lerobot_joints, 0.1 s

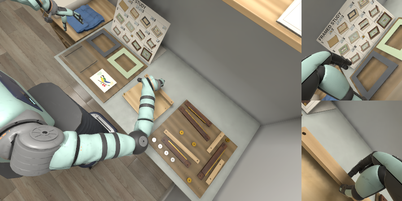R joints 40 43 -46 82 46 -71 70, 568 -267 67, 0 -6 -100, 99 -10 0, 10, tips 14 25 104, 13 56 105, 5 38 53. L joints 64 88 -71 125 73 -59 73, 447 284 246, 0 -1 -100, -99 17 0, 81, tips 13 10 103, 18 -89 104, 3 -89 105. Torso joints 333. Base. Camera 200 -437 871, 32 17 -93, 66 -75 8
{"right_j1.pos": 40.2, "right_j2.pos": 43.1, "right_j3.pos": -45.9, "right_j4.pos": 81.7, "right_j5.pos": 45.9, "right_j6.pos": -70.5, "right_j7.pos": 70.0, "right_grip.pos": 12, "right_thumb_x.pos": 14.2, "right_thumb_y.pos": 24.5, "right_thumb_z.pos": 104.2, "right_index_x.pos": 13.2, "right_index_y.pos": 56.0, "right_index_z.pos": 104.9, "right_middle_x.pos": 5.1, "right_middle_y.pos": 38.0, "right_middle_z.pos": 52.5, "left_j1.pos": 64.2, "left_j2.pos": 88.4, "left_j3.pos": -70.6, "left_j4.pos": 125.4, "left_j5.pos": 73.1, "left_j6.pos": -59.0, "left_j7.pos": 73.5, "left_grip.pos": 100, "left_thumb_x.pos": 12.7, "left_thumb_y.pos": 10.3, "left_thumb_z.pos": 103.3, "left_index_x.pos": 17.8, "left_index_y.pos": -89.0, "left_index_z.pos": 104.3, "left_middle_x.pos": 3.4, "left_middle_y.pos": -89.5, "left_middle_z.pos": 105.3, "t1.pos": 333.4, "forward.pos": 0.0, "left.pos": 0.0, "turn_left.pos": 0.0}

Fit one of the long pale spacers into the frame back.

{"right_j1.pos": 39.9, "right_j2.pos": 43.0, "right_j3.pos": -45.8, "right_j4.pos": 81.7, "right_j5.pos": 45.7, "right_j6.pos": -69.8, "right_j7.pos": 70.2, "right_grip.pos": 0, "right_thumb_x.pos": 15.1, "right_thumb_y.pos": 34.8, "right_thumb_z.pos": 101.1, "right_index_x.pos": 14.6, "right_index_y.pos": 44.4, "right_index_z.pos": 101.2, "right_middle_x.pos": 5.1, "right_middle_y.pos": 38.0, "right_middle_z.pos": 52.5, "left_j1.pos": 64.2, "left_j2.pos": 88.4, "left_j3.pos": -70.6, "left_j4.pos": 125.4, "left_j5.pos": 73.0, "left_j6.pos": -59.0, "left_j7.pos": 73.5, "left_grip.pos": 100, "left_thumb_x.pos": 12.7, "left_thumb_y.pos": 10.3, "left_thumb_z.pos": 103.3, "left_index_x.pos": 17.8, "left_index_y.pos": -89.0, "left_index_z.pos": 104.3, "left_middle_x.pos": 3.4, "left_middle_y.pos": -89.5, "left_middle_z.pos": 105.3, "t1.pos": 333.4, "forward.pos": 0.0, "left.pos": -0.1, "turn_left.pos": 0.0}
